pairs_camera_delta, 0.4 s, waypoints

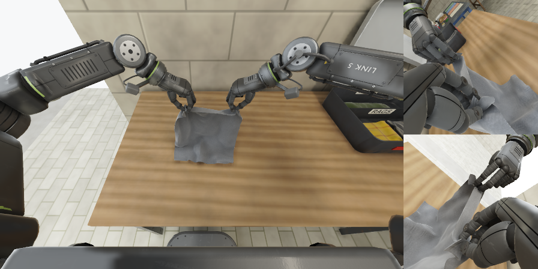R 109 -84 473, -10 57 82, -99 -17 0, 0, tips 13 37 102, 20 47 105, 4 45 104, -8 36 47, -18 35 43. L -55 -83 473, 11 59 80, -99 4 10, 0, tips 15 -37 102, 21 -49 105, 4 -48 104, -8 -36 47, -18 -35 43. Base. Head 0 52. Camera 550, 0 -61 -79

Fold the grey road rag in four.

R: position x=-1 y=-15 z=+58 rotation rx=+0.5 ry=-0.1 rz=-0.1 thumb thumb_x=+2 thumb_y=+13 thumb_z=-6 index index_x=-2 index_y=-10 index_z=-4 middle middle_x=+0 middle_y=-7 middle_z=-3 ring ring_x=+0 ring_y=+0 ring_z=+0 little little_x=+1 little_y=-1 little_z=+1 | L: position x=+0 y=-15 z=+58 rotation rx=+0.3 ry=-0.1 rz=-0.1 thumb thumb_x=+0 thumb_y=-12 thumb_z=-5 index index_x=-2 index_y=+10 index_z=-4 middle middle_x=+0 middle_y=+6 middle_z=-4 ring ring_x=+0 ring_y=+1 ring_z=+0 little little_x=+0 little_y=+1 little_z=+0 | base forward=+0 left=+0 turn_left=+0.0
